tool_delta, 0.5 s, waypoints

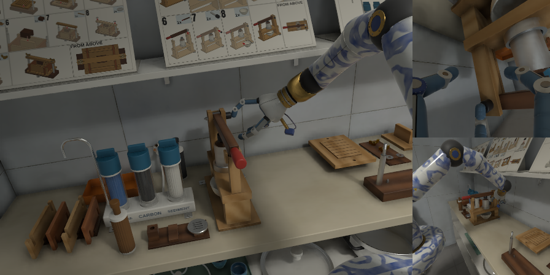R 75 382 865, -78 58 24, -60 -57 -56, 75, tips 0 -46 147, 40 23 147, -40 21 147. Camera 585, -5 43 90, 99 11 0

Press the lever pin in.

R504475465500500500508t500494500i505503500m495505500
